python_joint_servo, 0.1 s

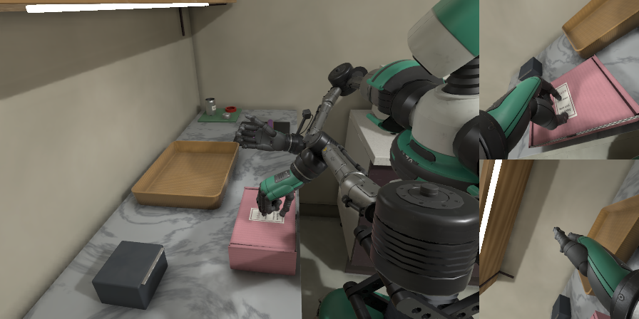R joints 90 87 -119 136 120 65 48, 482 -249 217, 73 61 30, 65 -76 -2, 0, tips 64 96 80, 23 80 105, 5 84 111, -13 78 105, -32 68 91. L joints 104 25 -101 122 49 -83 97, 433 -30 90, 5 0 -100, -99 10 -5, 18, tips 15 -24 124, 15 -70 125, 6 -44 74, -10 -40 66, -21 -39 60. Torso joints 223. Base. Camera 523 535 564, -2 -88 -48, -100 5 -5
right.servo_j([1.564, 1.520, -2.082, 2.374, 2.102, 1.137, 0.831])
right.gripper.move(0.000)
right.move_thumb(0.064, 0.096, 0.080)
right.move_index(0.023, 0.080, 0.105)
right.move_middle(0.005, 0.084, 0.111)
right.move_ring(-0.013, 0.078, 0.105)
right.move_little(-0.032, 0.068, 0.091)
left.servo_j([1.814, 0.441, -1.771, 2.133, 0.857, -1.445, 1.699])
left.gripper.move(0.018)
left.move_thumb(0.015, -0.024, 0.124)
left.move_index(0.015, -0.070, 0.125)
left.move_middle(0.006, -0.044, 0.074)
left.move_ring(-0.010, -0.040, 0.066)
left.move_little(-0.021, -0.039, 0.060)
torso.move(0.223)
base.move(0.000, 0.000, 0.000)

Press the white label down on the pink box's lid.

right.servo_j([1.565, 1.519, -2.082, 2.372, 2.103, 1.136, 0.831])
right.move_thumb(0.064, 0.095, 0.080)
right.move_index(0.023, 0.081, 0.105)
left.servo_j([1.806, 0.440, -1.773, 2.123, 0.862, -1.437, 1.692])
left.gripper.move(0.017)
left.move_middle(0.006, -0.044, 0.075)
left.move_ring(-0.010, -0.041, 0.066)
